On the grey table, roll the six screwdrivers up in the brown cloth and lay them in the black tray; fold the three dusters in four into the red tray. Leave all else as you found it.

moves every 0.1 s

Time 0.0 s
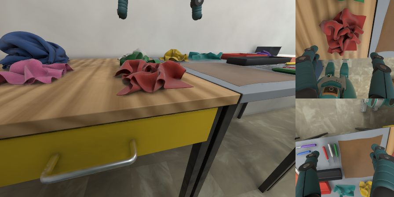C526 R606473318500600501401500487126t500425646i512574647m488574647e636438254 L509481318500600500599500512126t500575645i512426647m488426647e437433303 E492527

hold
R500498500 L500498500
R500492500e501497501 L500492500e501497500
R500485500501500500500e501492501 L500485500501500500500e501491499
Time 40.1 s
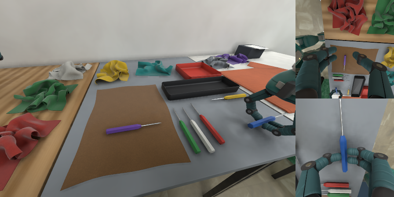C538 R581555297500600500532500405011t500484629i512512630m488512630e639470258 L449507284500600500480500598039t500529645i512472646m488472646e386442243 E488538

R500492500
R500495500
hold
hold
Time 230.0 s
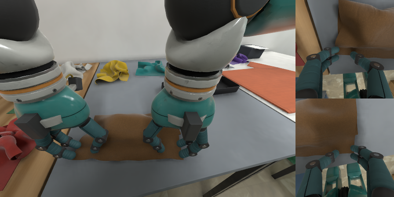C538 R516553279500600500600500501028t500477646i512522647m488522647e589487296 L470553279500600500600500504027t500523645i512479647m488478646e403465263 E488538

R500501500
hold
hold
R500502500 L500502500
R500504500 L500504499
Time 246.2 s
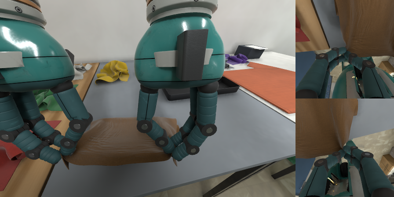C538 R513534271506596473600495501000t500493646i512504647m488504647e584480299 L474534270505596473600495504000t500507645i512496646m488496647e402458262 E488538

R501516495498500500500 L500516495498500499500
R500516496 L500516496
R500517498 L500517497
R500517499501500500500 L500517499501500500500
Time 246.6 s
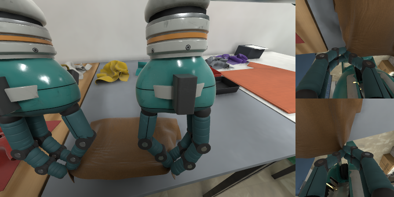C538 R513542269506595471600494501000t500493646i512504647m488504647e584484298 L474542268506595471600495504000t500507645i512496646m488496647e402463262 E488538

R500517499503500500500 L500517500503500501500
R500517500504500501500 L500517500504500501500
R501516501505500501500 L500516501505500501500
R501513502505500501500 L500513502506500501500
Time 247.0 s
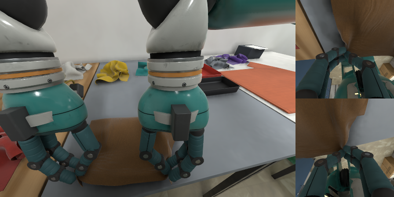C538 R513550269505597476600495501000t500493646i512504647m488504647e584488297 L474550268505597476600496504000t500507645i512496646m488496647e403466263 E488538

R500510503505500501500 L500511502506500501500
R500508502505500501500 L500508502505500501500
R500506501504500501500 L500505502503500501500
hold
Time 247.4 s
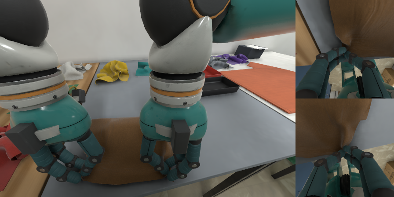C538 R513554270503598483600497501000t500493646i512504647m488504647e584489297 L474554270504598483600497504000t500507645i512496646m488496647e404468263 E488538

hold
hold
hold
R501500500501500500500 L498501500501500500500t500487494
R502501500t500508496i500495497m500494497 Lt500493496i500504498m500505497
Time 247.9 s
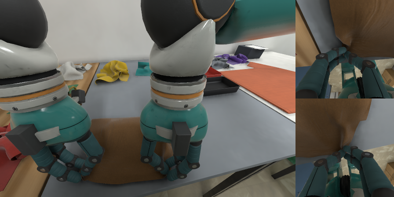C538 R513554270503599484600497501000t500493646i512504647m488504647e584489297 L473554270504599484600497504000t500507645i512496646m488496647e404468263 E488538

R503501500501500500500t500495499i500508499m500508499 L497501499501500501500t500506499i500492500m500492499
R503501500502500500500t500485500i500517500m500517500 L497501499502500501500t500516500i500483500m500483500
R503501500t500483500i500519500m500519499 L497500500t500517500i500481500m500481500
R502501500501500500500i500513500m500514500 L498500500502500500500t500512501i500487501m500487501e499496500
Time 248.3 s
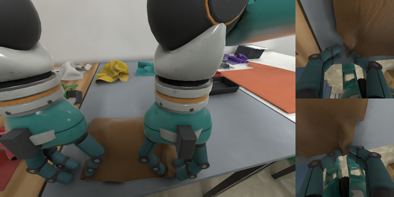C538 R514554270503599486600497501023t500479645i512520646m488519646e585489296 L472554269503599486600498504024t500521645i512480646m488480646e403468263 E488538

R502500500501500500500i500506500m500506500 L498501500i500494500
R503500500502500501500 L498501500501500500500
R503501500 L497501499501500500500
R502501499501500500500 L497501499502500501500
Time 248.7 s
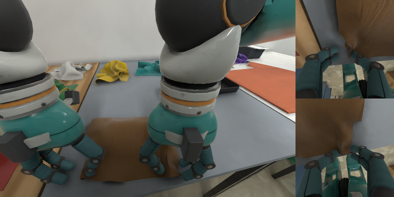C538 R515554270502599488600498500030t500475645i512523646m488523646e586489296 L471554269503599488600498504030t500524646i512477646m488477647e402466262 E488538

R502500499502500500500t500501500
R502500500 L498500500501500500500
L498500500501500500500
hold
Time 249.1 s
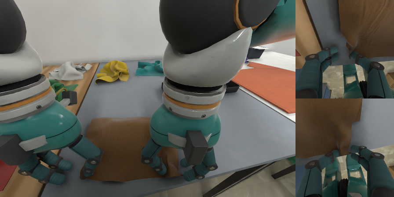C538 R516554270502599489600498500029t500476645i512523646m488523646e587489296 L470555269502599490600498504030t500524646i512477646m488477647e401466262 E488538

L500500500
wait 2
R500496502501501500500t500491500i500509500m500509500 L500496501500499500500t500508500i500492500m500492500
R500492504502502500500t500483500i500517500m500517500 L499492503501498500500t500517500i500484500m500483500
R501487506502504500500 L499487505502497501500i500485500
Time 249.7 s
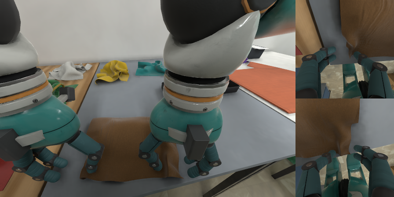C538 R516553271502600491600498499044t500469645i512530646m488530647e587488296 L470553270502600491600498505044t500531646i512470646m488470647e401465261 E488538

R501484507502505500500i500510500 L499484506503495501500i500490500
R501484508503506500500t500496500 L499484507503494501500
R501487508503508500500 L499487507502492501500
R501491508502513500500 L499491507501488501500
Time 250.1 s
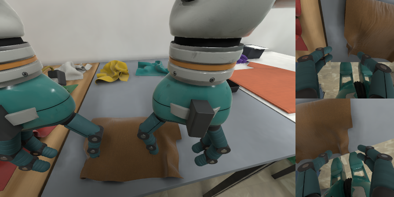C538 R517546275501600495599498487063t500459645i512540646m488539646e588484297 L470546273501600495599500517063t500541646i512461646m488461647e400461261 E488538

R501494509501517499500 L499494508501483501500
R502497509500519499500 L500496508501481501500
R502498509501519500500 L500498508500481501500
R502498508501519500500 L499499508500481501500e501498500
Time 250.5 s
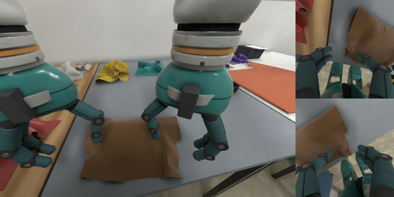C538 R517544279500600496591498460063t500459645i512540646m488539646e590484297 L469544277501600496590501543063t500541646i512461646m488461647e400461261 E488538

R502499508501519499500 L499499508501481501500e501497500
R501499509501519499500 L499498508501481500500
R501499509500519499500 L500499508500481500500
R502498509500519500500 L499498509500481501500
